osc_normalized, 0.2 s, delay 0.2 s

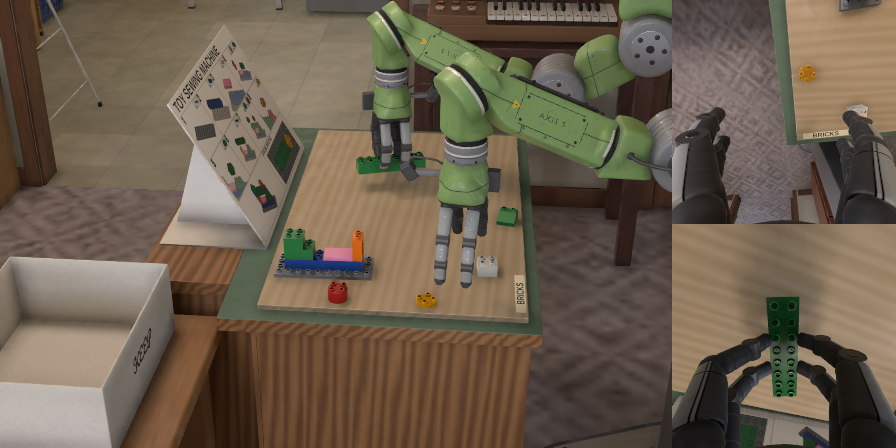R 424 -400 70, 0 0 -100, 9 100 0, 25, tips 19 -20 145, 18 21 146, -18 20 145, -18 -21 145. L 467 71 135, 0 0 -100, -51 -86 0, 126, tips 18 74 147, 18 -74 147, -18 -74 147, -18 74 147. Base. Camera 968 1285 891, -22 -85 -48, -97 26 -2

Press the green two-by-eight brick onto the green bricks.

[0.175, 0.228, 0.044, 0.004, 0.002, -0.068, 0.84, 0.000, 0.000, 0.000, 0.000, 0.000, 0.000, 0.000, 0.000, 0.000, 0.000, 0.000, 0.000, 0.000, 0.000, 0.000, 0.000, 0.000, 0.000, -1.00, 0.000, 0.000, 0.000, 0.000, 0.000, 0.000, 0.000, 0.000, 0.000, 0.000, 0.000, 0.000, 0.000, 0.000, 0.000]
